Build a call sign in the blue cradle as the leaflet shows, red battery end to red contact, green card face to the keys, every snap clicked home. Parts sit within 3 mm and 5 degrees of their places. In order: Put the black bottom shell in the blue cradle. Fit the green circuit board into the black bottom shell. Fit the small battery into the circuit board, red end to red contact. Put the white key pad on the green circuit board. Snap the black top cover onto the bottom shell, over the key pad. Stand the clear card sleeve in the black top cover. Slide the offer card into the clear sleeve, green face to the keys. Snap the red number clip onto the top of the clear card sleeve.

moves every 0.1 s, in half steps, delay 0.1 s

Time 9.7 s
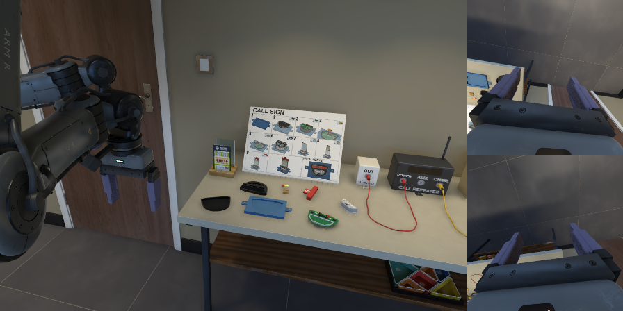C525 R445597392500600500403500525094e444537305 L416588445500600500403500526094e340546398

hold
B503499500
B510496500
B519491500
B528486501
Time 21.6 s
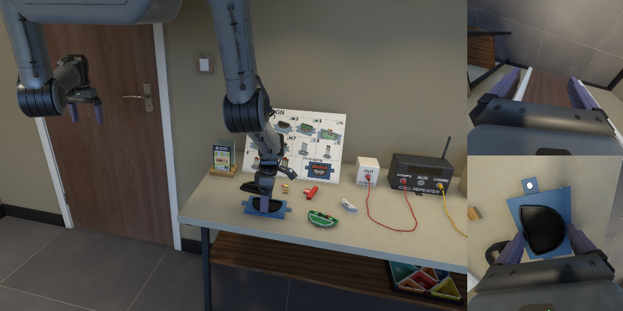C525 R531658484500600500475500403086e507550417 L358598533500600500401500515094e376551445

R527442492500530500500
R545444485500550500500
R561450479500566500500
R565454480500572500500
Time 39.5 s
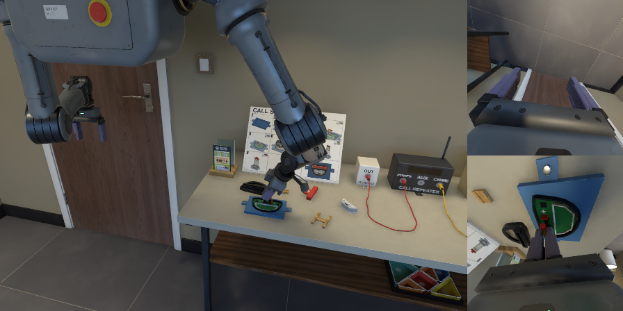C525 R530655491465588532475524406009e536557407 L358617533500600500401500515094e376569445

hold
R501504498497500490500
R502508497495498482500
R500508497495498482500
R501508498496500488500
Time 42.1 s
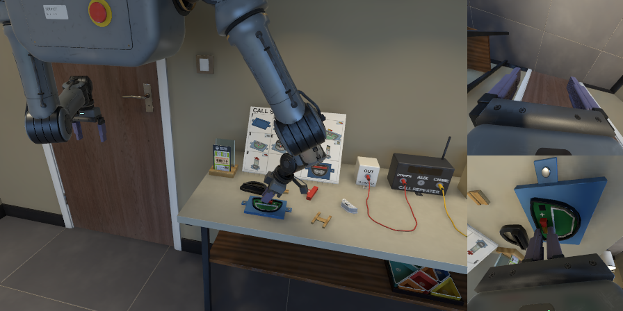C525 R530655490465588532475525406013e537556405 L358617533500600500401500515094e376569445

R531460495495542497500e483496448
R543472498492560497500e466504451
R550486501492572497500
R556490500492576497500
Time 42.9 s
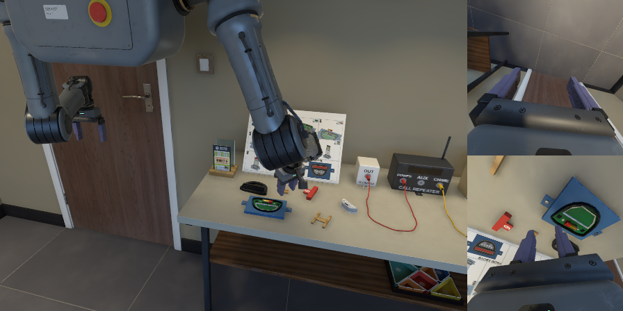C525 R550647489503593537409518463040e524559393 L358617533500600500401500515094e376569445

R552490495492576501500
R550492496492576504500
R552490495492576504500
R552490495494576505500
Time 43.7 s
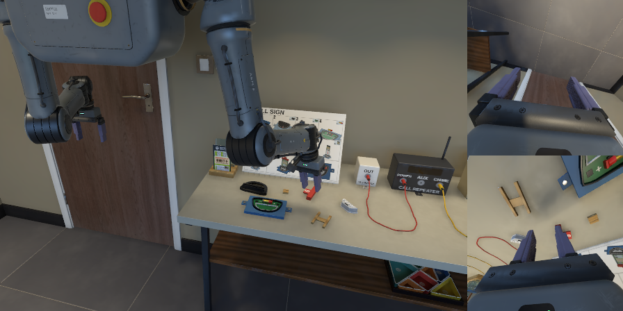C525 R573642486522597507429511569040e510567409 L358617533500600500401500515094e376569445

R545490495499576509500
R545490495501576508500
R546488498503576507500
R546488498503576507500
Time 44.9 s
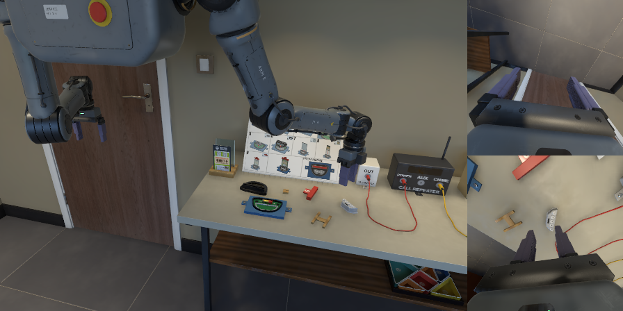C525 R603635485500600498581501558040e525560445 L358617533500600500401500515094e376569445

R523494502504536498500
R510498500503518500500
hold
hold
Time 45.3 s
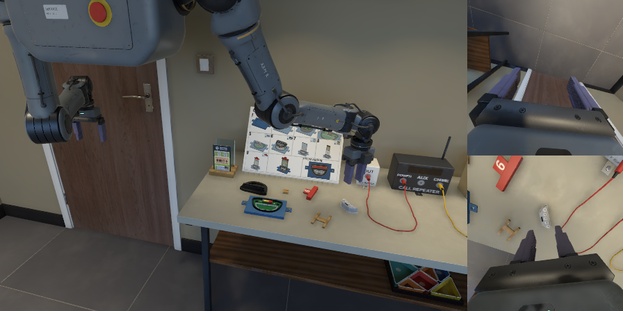C525 R607634485500600501593500537040e529557449 L358617533500600500401500515094e376569445

hold
R500506500e501506496 L500504500
R500518500e501518496 L500518500e500518500
R501534498e501532498 L500534500e500532500
R500544500e502538501 L500544500e500540500
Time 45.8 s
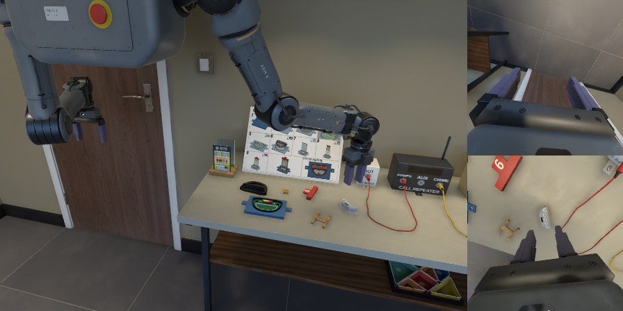C525 R607637485500600500593500538040e529561449 L358620533500600500401500515094e376573445

R500546500e503538502 L500548500e500540500
R500544500e502538501 L500544500e500540500
R500540500e500540500 L500538500e500540500
R500530500e500542497 L500530500e500540500
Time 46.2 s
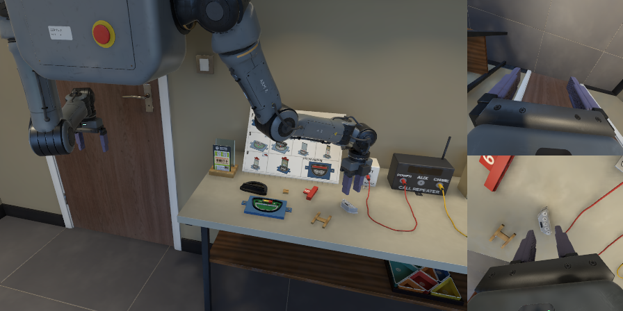C525 R607648485500600501593500538040e529569449 L358630533500600500401500515094e376582444

R500516500e498532496 L500516500e500530500
hold
hold
hold
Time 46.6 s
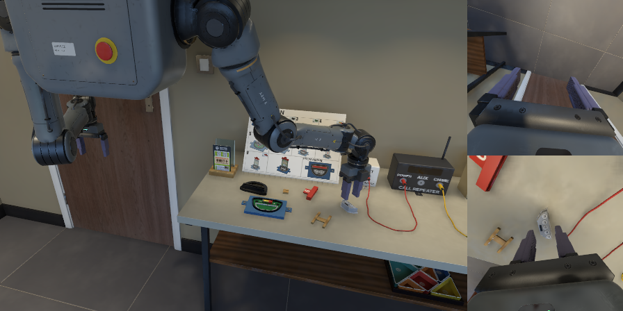C525 R607651485500600501593500538040e529574448 L358633533500600500401500515094e376586445

hold
R498512499
R497524498499500502500
R497534498
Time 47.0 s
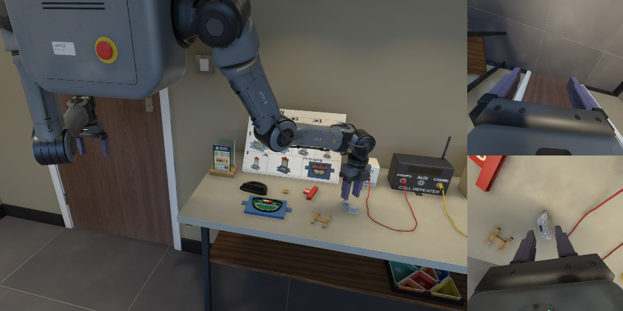C525 R607652485500600501593500538040e529573449 L358633533500600500401500515094e376586445

R500536497
R500530500
R499520502
R500510500
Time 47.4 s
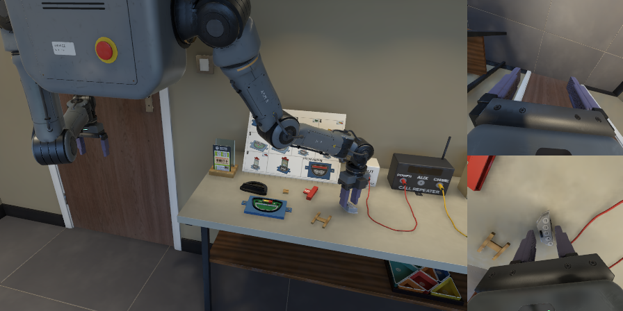C525 R607659485499600500593501538040e532571451 L358633533500600500401500515094e376586445

hold
hold
R500500500500500500479
hold
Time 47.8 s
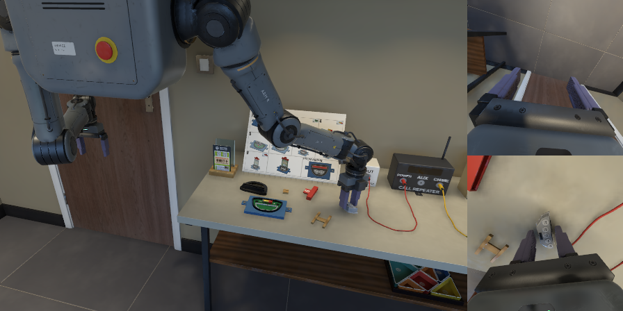C525 R607660485499600500593500538040e532571451 L358633533500600500401500515094e376586445

hold
hold
hold
hold
R500500500500500500493
R500500500500500500504
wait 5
R500484500
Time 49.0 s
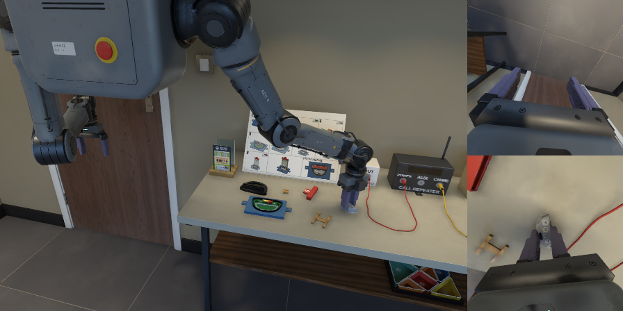C525 R607660485499600500593501538025e532571451 L358633533500600500401500515094e376586445

R500468500
R500462500
R499464502
R500478500
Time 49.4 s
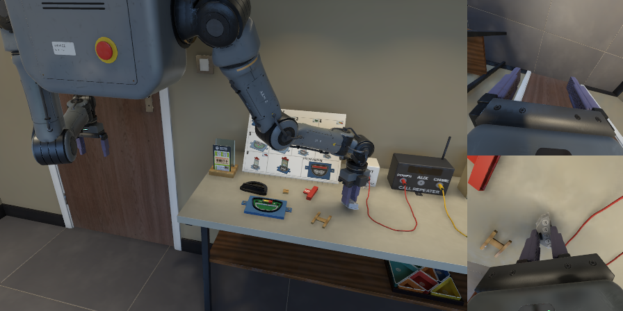C525 R607653485500600500593500538025e529573449 L358633533500600500401500515094e376586445

hold
hold
hold
R500498500 L500498500
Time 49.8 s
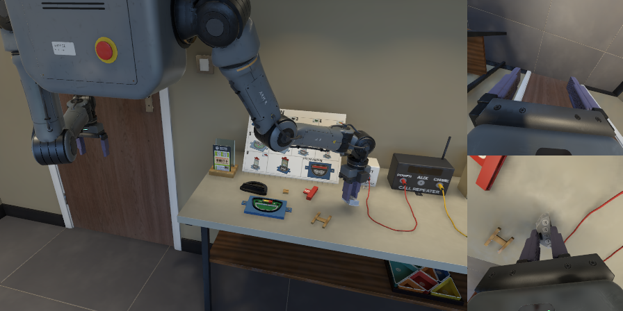C525 R607652485499600500593501538025e529573449 L358633533500600500401500515094e376586445

R500490500e498492499 L500490500e500490500
R500474500e498474499 L500474500e500474500
R502460501e498462499 L500460500e500462500
R502452501e498460496 L502452501e500460500
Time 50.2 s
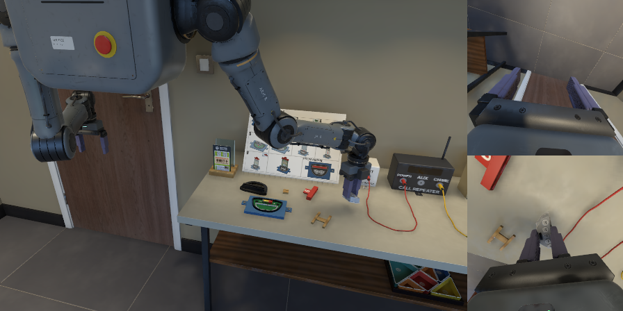C525 R607646485500600500593500538025e529569448 L358628533500600500401500515094e376581445

R500452500e497462498 L500452500e500460500
R498458499e497460500 L500458500e500460500
R499466502e500458503 L500466500e500460500
R499476502e502460504 L500478500e500464500
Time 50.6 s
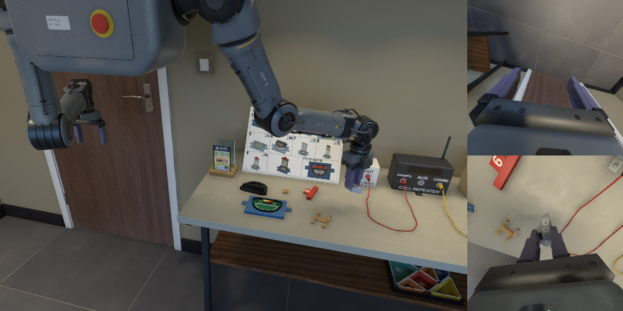C525 R607638485499600500593501538025e529562448 L358619533500600500401500515094e376574445

R500490500
hold
hold
hold
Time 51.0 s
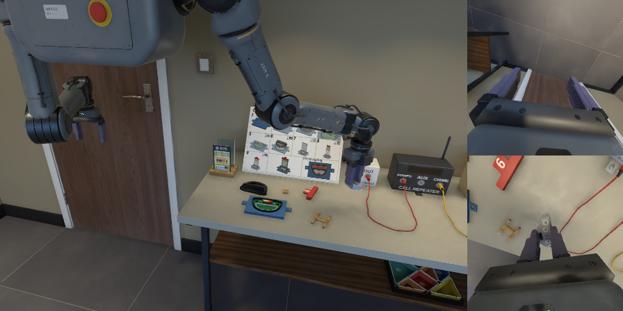C525 R607636485499600500593501538025e529557449 L358618533500600500401500515094e376569445

hold
B501502500
B503512500
L499498502 B507526499
R492504504500500500500 B510539499
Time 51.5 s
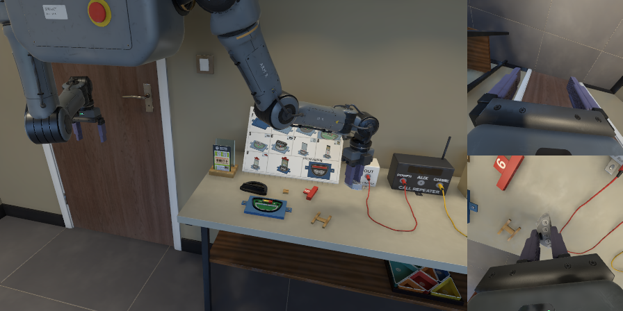C525 R606635485500600500593500538025e527557450 L357618534500600500401500515094e374569445

B513549499
B515554499
B515554498
B513549499
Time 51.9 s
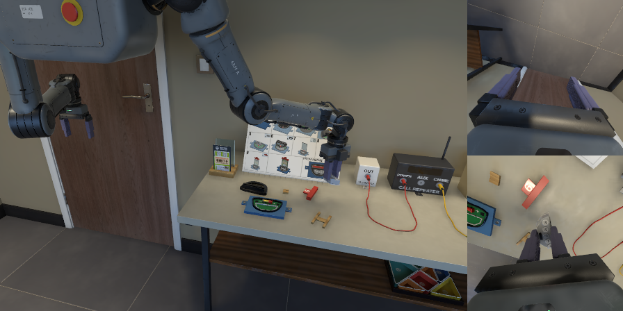C525 R587636495500600500593500537025e509557459 L338617545500600500401500516094e356569456

B510539499
B506526499
B503511500
hold
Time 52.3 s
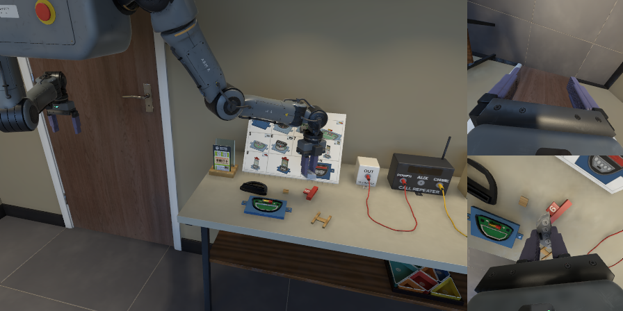C525 R570636504500600500593500537025e492557468 L321617555500600500401500516094e339569466

hold
hold
hold
hold
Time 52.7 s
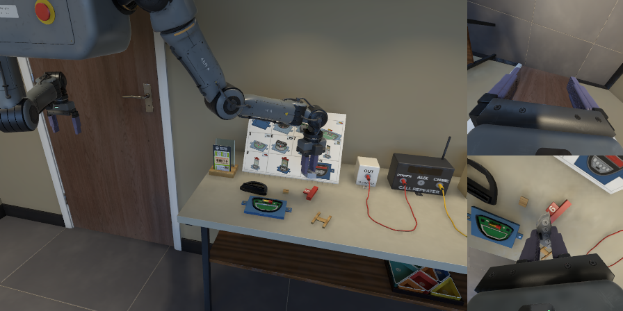C525 R571636504500600500593500537025e493557468 L322617554500600500401500516094e340569465

hold
hold
hold
R484506491500490500500
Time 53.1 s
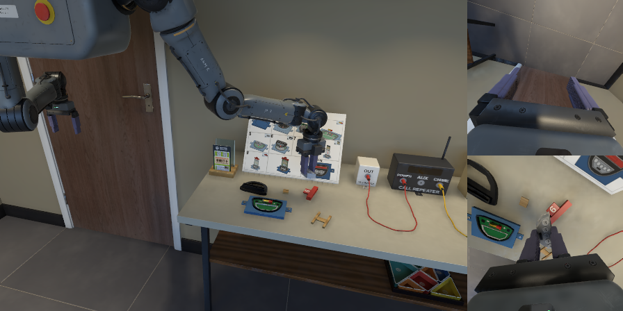C525 R571636504500600500593500537025e493557468 L322617554500600500401500516094e340569465

R463516479500476500500
R435530464500458500500
R416538453500446500500
R402544444500436500500
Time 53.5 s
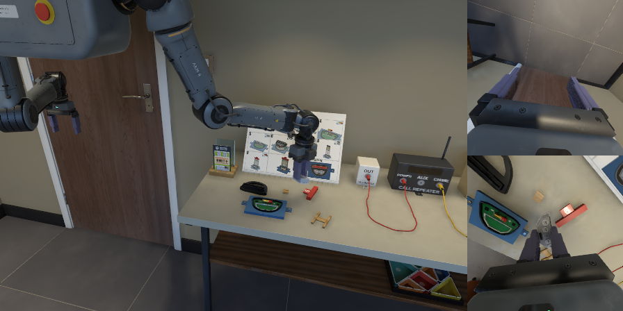C525 R561640499500600500581500558025e485563463 L322617554500600500401500516094e340569465

R398546444502432501500
R400546445502436501500
R409540449500440500500
R433530460500454500500
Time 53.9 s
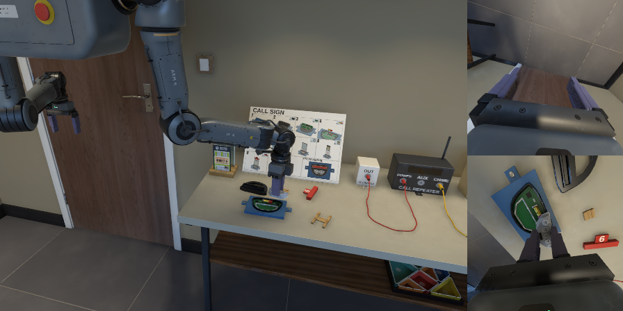C525 R536651485500600500539500592025e459570445 L322617554500600500401500516094e340569465

R457520475499470502500
R481508492499486502500
R494502498
hold
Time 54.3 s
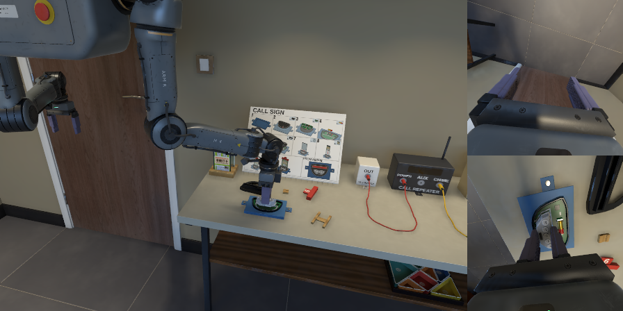C525 R530653482500600500525500597025e455570442 L322617554500600500401500516094e340569465

hold
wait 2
R504510501507498497500
R507520500513496495500
R503518500513498495500
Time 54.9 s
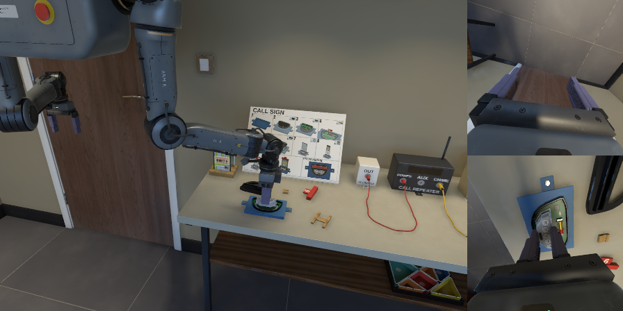C525 R531654482500600502525498597025e454570442 L322617554500600500401500516094e340569465

R501514498508500496500
R501508498504500498500
R500502497
R500500500491500503500
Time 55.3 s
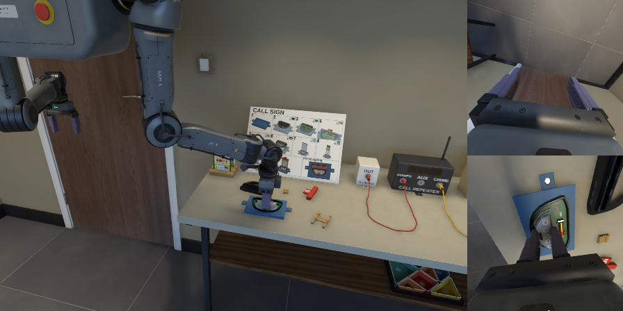C525 R531658481503600509524491597025e451569445 L322617554500600500401500516094e340569465

R499504502481500503500
R502504501483500503500
R500504497491500503500
hold
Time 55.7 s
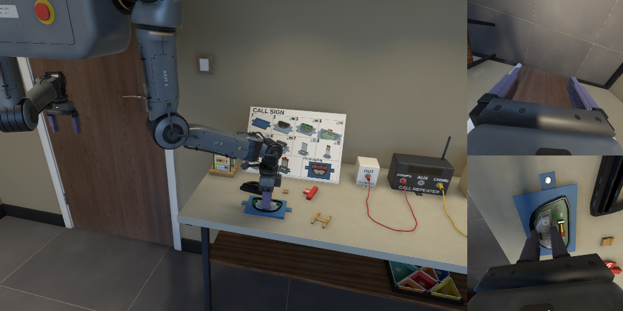C525 R531658482501600499524501597025e456570442 L322617554500600500401500516094e340569465

hold
hold
R498504499
hold
hold
R500500500
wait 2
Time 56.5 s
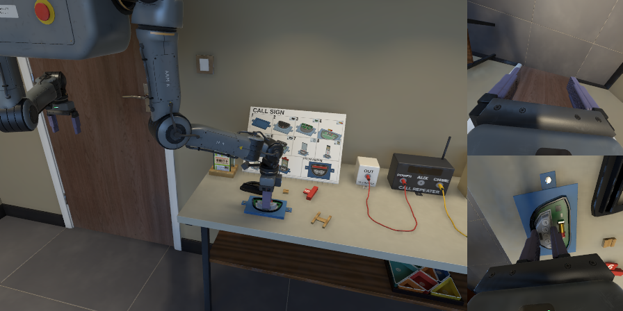C525 R531658482500600497524503597025e457570442 L322617554500600500401500516094e340569465

hold
R500500500500500500510
R500500500500500500507
hold
hold
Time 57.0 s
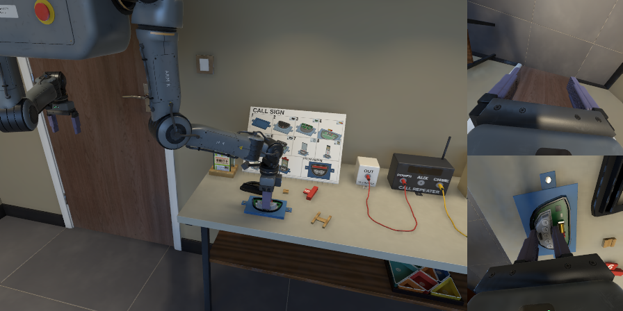C525 R531658482500600497524503597035e457570442 L322617554500600500401500516094e340569465

hold
hold
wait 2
R498484499
R498468503500500500540
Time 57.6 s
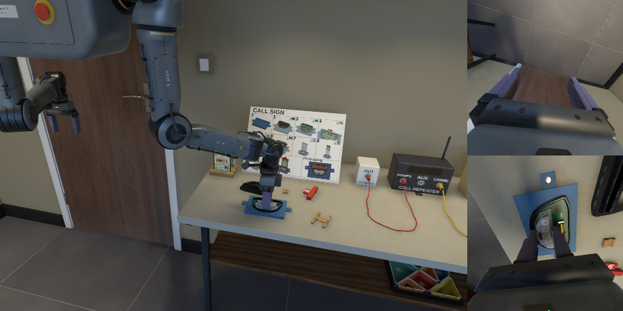C525 R531658482500600497524502597032e457570442 L322617554500600500401500516094e340569465

R494466530500504500540
R490470564500508500540
R484484596503512500540
R478498612503514500540
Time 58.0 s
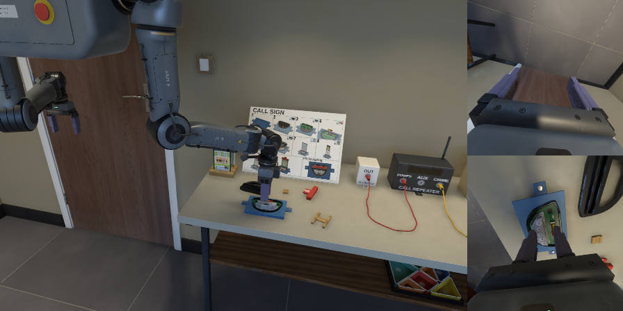C525 R529651491500600498528502596049e458570445 L322617554500600500401500516094e340569465

R475502612502514501533
R480502603503514500500
R485502577503510500500
R488502548502506501500
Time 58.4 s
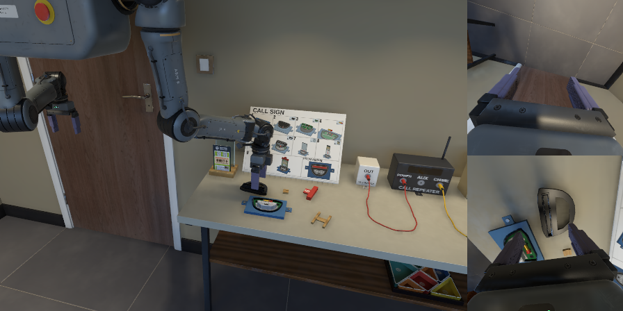C525 R525651512500600499537500593089e462569454 L322617554500600500401500516094e340569465

R494500523
hold
R500500500
hold
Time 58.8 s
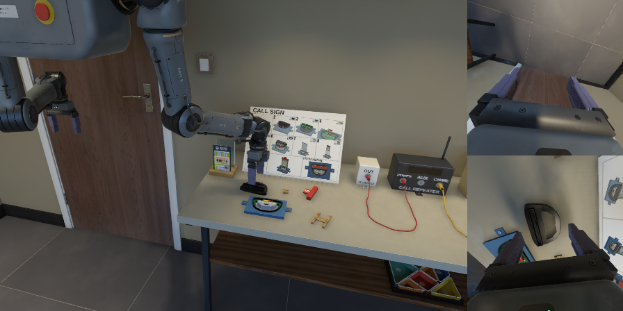C525 R524651519500600500540500592089e463568459 L322617554500600500401500516094e340569465

hold
R501514498
R501528498501502498500
R500538500
R500544500500500500500
